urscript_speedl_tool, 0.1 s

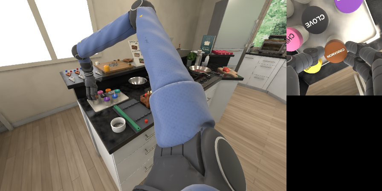R -391 471 756, -1 100 0, 7 0 -100, 38, tips 0 -30 176, 15 30 177, -15 30 177. Base. Head -59 31. Camera 543, 0 52 85, 100 0 0

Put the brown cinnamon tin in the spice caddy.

speedl(in_tool([0.025, -0.010, -0.154, 0.00, 0.00, 0.00]), a=5)
rq_move(217)
set_thumb([0.000, -0.010, 0.007])
set_index([0.000, 0.000, 0.000])
set_middle([0.000, 0.000, 0.000])
set_base([0.000, 0.000, 0.00])
set_head([0.00, 0.00])
